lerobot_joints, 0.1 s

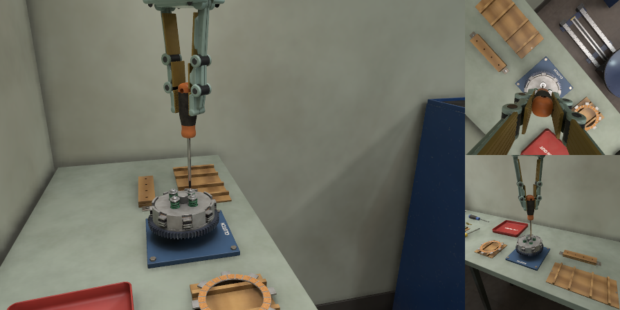R joints 3 32 99 0 48 97, 796 -43 274, 1 0 -100, -99 17 -1, 31. Torso joints 153. Base. Camera 429 524 395, 42 -85 -32, -90 -44 0
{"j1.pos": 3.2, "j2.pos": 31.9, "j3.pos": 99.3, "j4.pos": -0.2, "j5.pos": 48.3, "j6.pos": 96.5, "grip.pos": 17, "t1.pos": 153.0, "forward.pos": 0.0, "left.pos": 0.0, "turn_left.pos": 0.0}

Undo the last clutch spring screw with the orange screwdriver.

{"j1.pos": 3.3, "j2.pos": 32.1, "j3.pos": 99.4, "j4.pos": 0.1, "j5.pos": 48.2, "j6.pos": 106.1, "grip.pos": 12, "t1.pos": 153.0, "forward.pos": 0.0, "left.pos": 0.0, "turn_left.pos": 0.0}
